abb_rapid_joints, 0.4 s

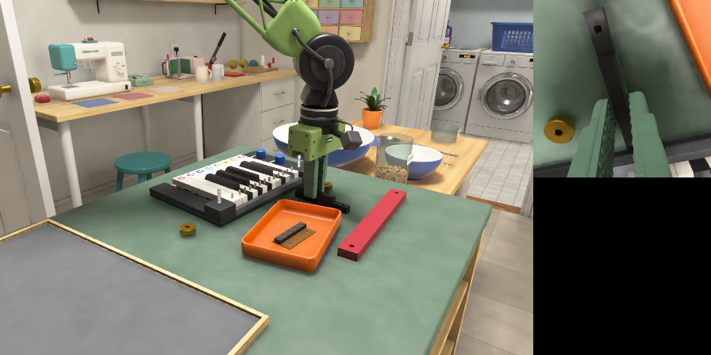R joints -8 46 86 0 49 44, 953 121 850, 0 0 -100, -59 -81 0, 15. Torso joints 531. Camera 910 -559 1158, -6 93 -37, 100 7 1
MoveAbsJ [-7.7,45.6,85.8,-0.1,48.8,43.9], vmax, fine, tool0;
g_MoveTo 14.7;
Set_torso [530.8];

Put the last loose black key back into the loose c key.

g_MoveTo 0.0;
